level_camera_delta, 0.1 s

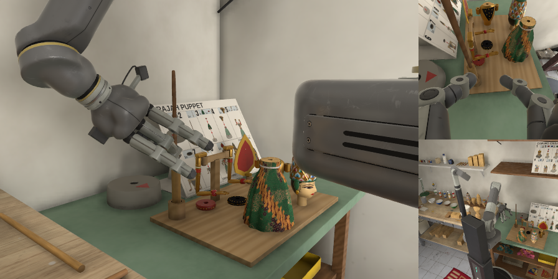R -96 147 661, 55 65 52, 66 4 -75, 39, tips 0 -32 176, 30 124 157, 0 30 178, -30 124 157. Base. Camera 347, 0 19 98, 100 0 0

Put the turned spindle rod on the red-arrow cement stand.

R482523522503490494501t500500500m500500500
